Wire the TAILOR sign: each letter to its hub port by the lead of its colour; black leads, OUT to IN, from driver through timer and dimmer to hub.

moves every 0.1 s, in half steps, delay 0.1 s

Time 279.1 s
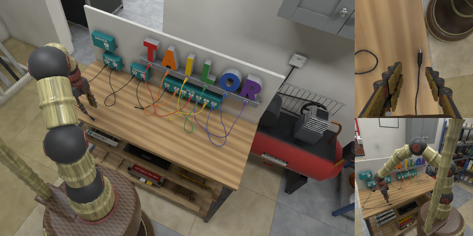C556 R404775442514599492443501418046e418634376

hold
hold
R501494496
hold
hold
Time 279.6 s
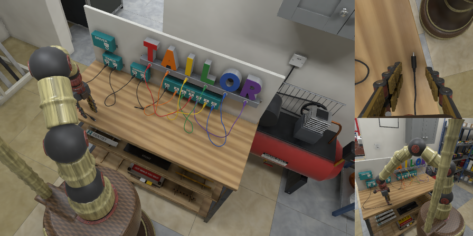C556 R404778440513599491439500421046e418634377

R501514498502500501476
R501530498502500504500
R502540497502498504500
R501534498
R502524497502500501500
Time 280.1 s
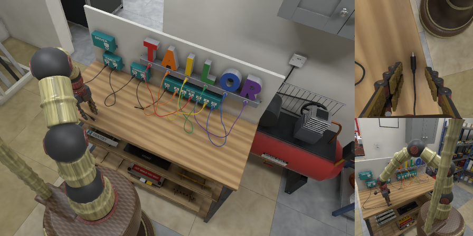C556 R404783440511599492440500420041e418636379

R500510497
R501502496
R499502494
hold
R501502496500500500478
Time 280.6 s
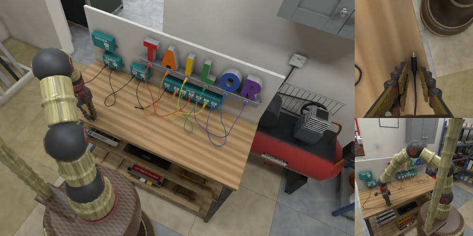C556 R404786441511599493440501420022e418638380

hold
hold
hold
hold
hold
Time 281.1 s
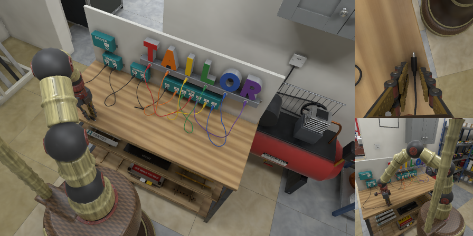C556 R404787441511599493439501420018e418638380

hold
hold
hold
hold
hold
